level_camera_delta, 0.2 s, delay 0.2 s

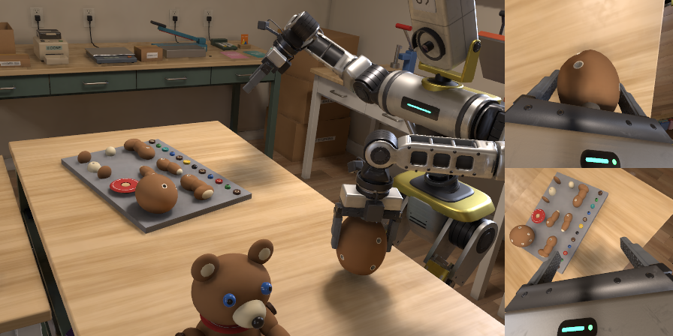R 27 358 1405, -61 79 9, 14 0 99, 110. L 265 543 897, 0 100 3, 100 0 1, 98. Base. Camera 625, 3 40 92, 100 -8 0

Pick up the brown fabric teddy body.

R500500500 L472461531508458508490
